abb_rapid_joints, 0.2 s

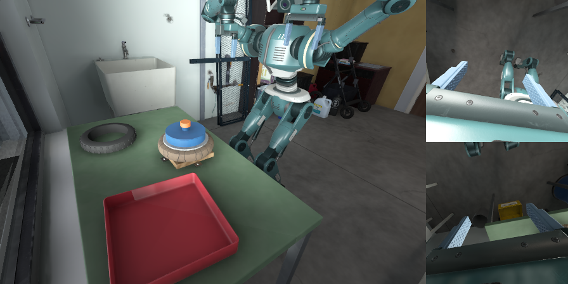R joints 118 16 -91 89 -63 97 -106, 416 -16 267, 0 0 -100, 0 100 0, 110. L joints -1 128 31 111 136 -98 36, 320 305 335, 0 0 -100, 0 -100 0, 110. Torso joints 333. Base. Camera 1054 824 412, -49 -70 -52, -83 56 3
T_ROB_R: MoveAbsJ [117.6,16.3,-90.8,89.1,-63.5,97.1,-105.7], vmax, fine, tool0;
T_ROB_R: g_MoveTo 110.0;
T_ROB_L: MoveAbsJ [-1.4,128.2,30.9,110.9,136.1,-97.8,35.6], vmax, fine, tool0;
T_ROB_L: g_MoveTo 110.0;
Set_torso [333.3];
Set_base [0.0,0.0,0.0];

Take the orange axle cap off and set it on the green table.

T_ROB_R: MoveAbsJ [117.6,16.1,-90.8,88.8,-63.5,97.2,-105.7], vmax, fine, tool0;
T_ROB_L: MoveAbsJ [-1.5,128.1,30.8,110.8,136.0,-97.9,35.5], vmax, fine, tool0;
Set_base [7.2,6.2,0.1];
